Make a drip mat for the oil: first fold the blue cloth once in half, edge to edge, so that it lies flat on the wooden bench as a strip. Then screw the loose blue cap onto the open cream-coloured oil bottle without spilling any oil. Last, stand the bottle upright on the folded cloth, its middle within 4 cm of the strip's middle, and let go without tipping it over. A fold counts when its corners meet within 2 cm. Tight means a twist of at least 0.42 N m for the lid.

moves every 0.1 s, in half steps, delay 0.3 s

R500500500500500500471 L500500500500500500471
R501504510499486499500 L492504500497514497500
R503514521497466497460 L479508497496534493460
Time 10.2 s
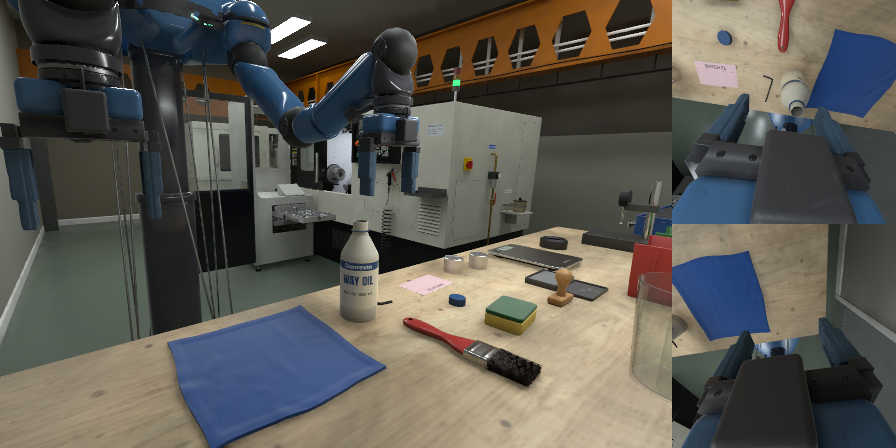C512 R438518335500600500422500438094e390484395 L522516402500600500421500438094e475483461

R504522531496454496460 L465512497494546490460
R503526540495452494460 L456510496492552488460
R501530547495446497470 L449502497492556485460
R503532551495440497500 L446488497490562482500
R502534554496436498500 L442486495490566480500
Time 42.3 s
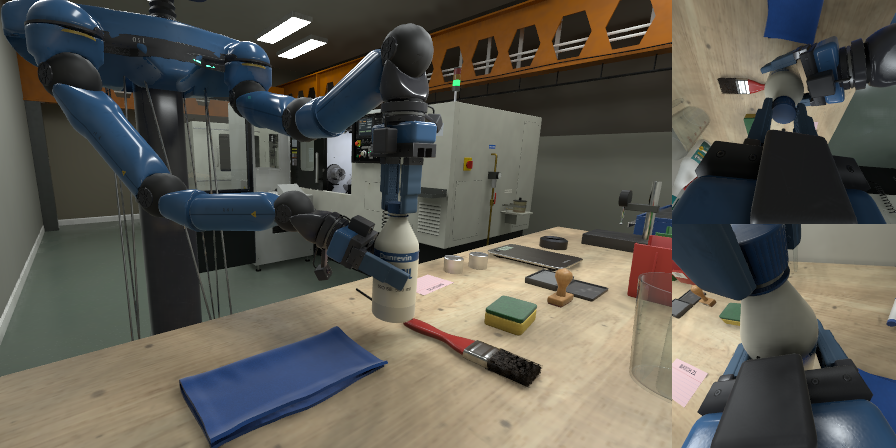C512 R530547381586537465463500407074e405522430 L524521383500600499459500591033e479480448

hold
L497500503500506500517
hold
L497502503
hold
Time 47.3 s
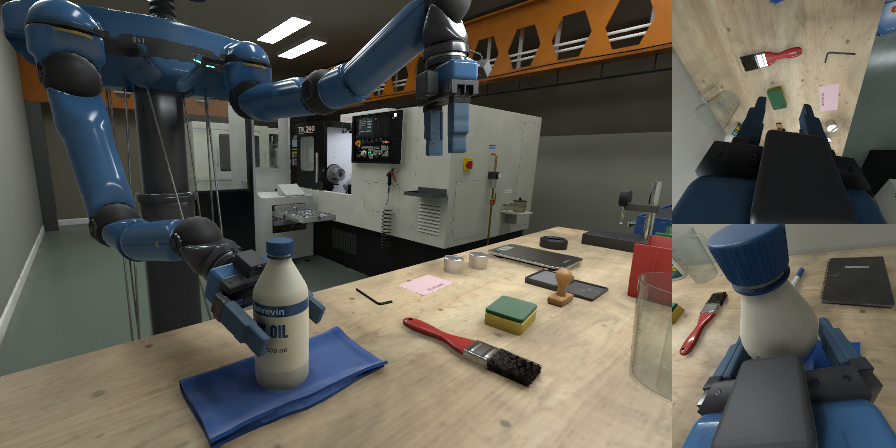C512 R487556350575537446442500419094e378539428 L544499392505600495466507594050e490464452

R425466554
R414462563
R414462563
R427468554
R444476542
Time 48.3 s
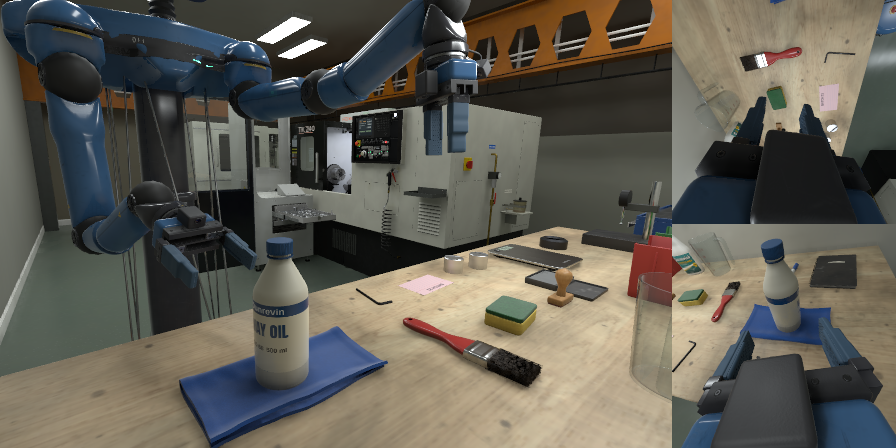C512 R458543371575537446442500419094e353549447 L544499393505600495466507594050e490464452

hold
hold
hold
hold
hold
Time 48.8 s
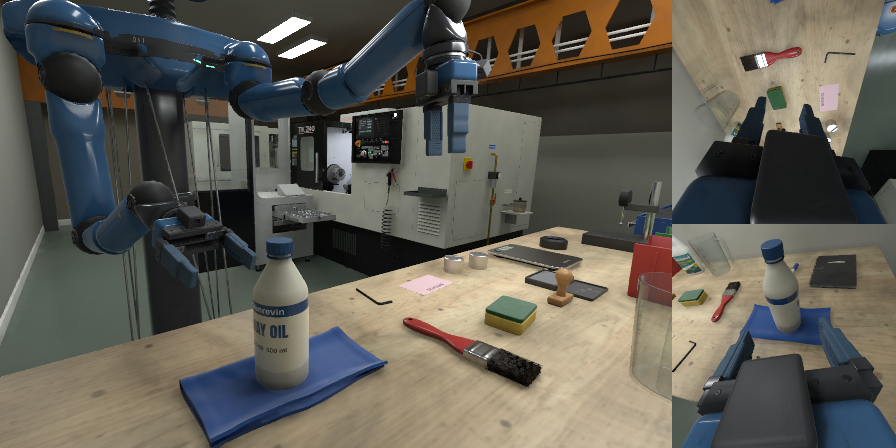C512 R458543371575537446442500419094e353548447 L544499392505600495466507594050e490464452

hold
hold
hold
hold
hold
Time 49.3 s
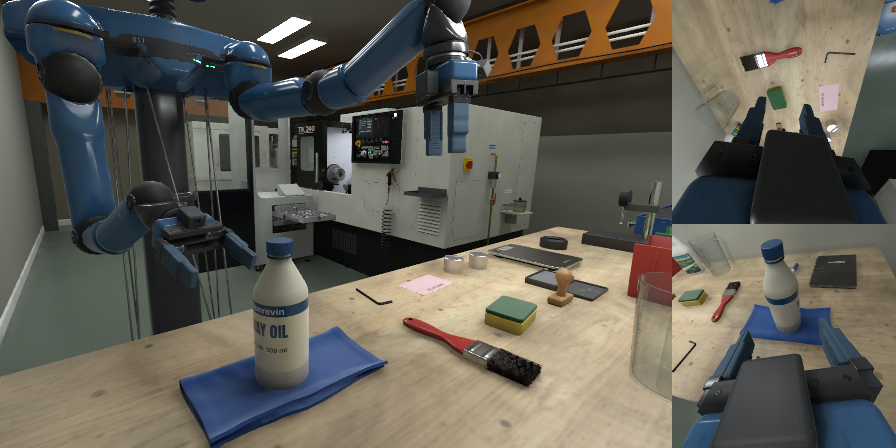C512 R458543371575537446442500419094e353548447 L544499392505600495466507594050e490464452

hold
hold
hold
hold
hold
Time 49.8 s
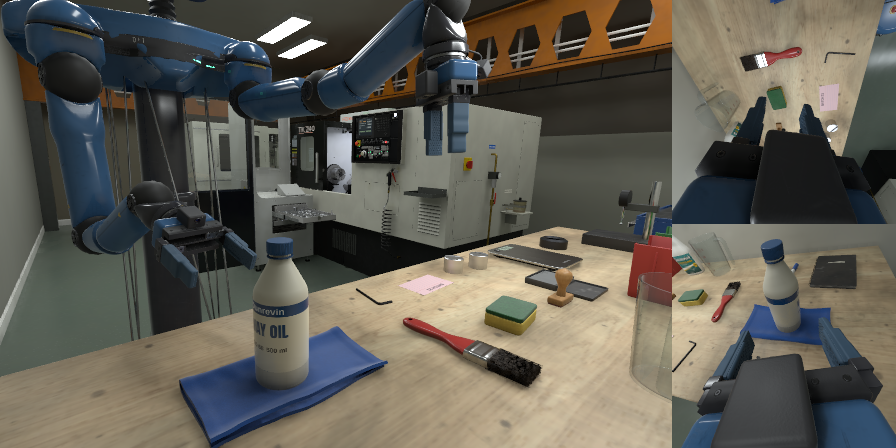C512 R458543371575537446442500419094e353548447 L544499392505600495466507594050e490464452

done
